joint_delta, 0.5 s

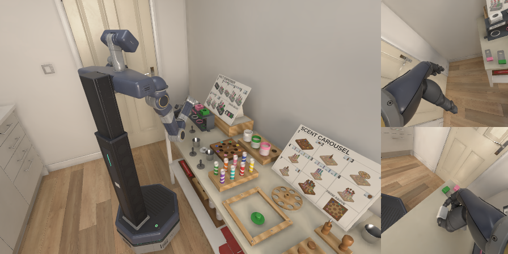R joints 6 24 -22 87 47 -97 -48, 418 -24 59, -20 4 -98, 21 98 0, 17, tips 15 25 124, 16 69 125, 6 44 67, -10 40 59, -21 41 54. L joints -95 -66 142 121 77 -111 16, 352 369 325, 0 0 -100, -100 0 0, 96, tips 15 12 123, 21 -106 124, 4 -106 125, -13 -107 122, -28 -104 102. Torso joints 601. Base. Camera -565 -930 803, 68 53 -51, 60 -80 -4

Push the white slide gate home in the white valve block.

R412638511450465552702486t502520494i502481494m500500496r500501498l500501498 L500500500501501500500500 B500500500
